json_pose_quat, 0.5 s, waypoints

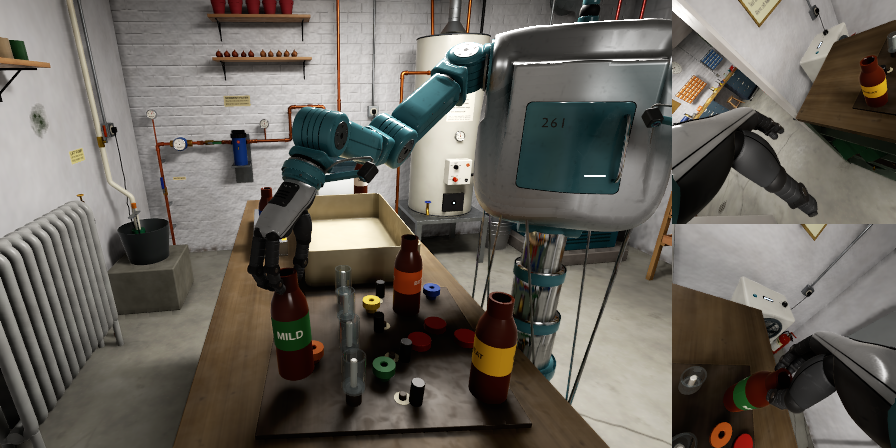R 643 -416 197, 0 0 -100, 96 -28 0, 26, tips 15 26 124, 24 67 125, 6 68 125. L 437 130 260, 0 0 -100, -100 0 0, 96, tips 15 12 123, 21 -106 124, 4 -106 125. Base. Camera 1066 -167 453, -87 -35 -34, -37 93 -1
{"right": {"position": [0.643, -0.416, 0.197], "rotation": [0.000, 0.800, 0.600, -0.001], "gripper": 0.026, "thumb": [0.015, 0.026, 0.124], "index": [0.024, 0.067, 0.125], "middle": [0.006, 0.068, 0.125]}, "left": {"position": [0.437, 0.130, 0.260], "rotation": [0.000, 0.707, -0.707, 0.000], "gripper": 0.096, "thumb": [0.015, 0.012, 0.123], "index": [0.021, -0.106, 0.124], "middle": [0.004, -0.106, 0.125]}, "base": [0.000, 0.000, 0.000]}

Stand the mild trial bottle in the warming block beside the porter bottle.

{"right": {"position": [0.561, -0.502, 0.233], "rotation": [-0.002, 0.850, 0.526, -0.001], "gripper": 0.011, "thumb": [0.016, 0.041, 0.120], "index": [0.023, 0.060, 0.123], "middle": [0.006, 0.061, 0.123]}, "left": {"position": [0.436, 0.129, 0.260]}}
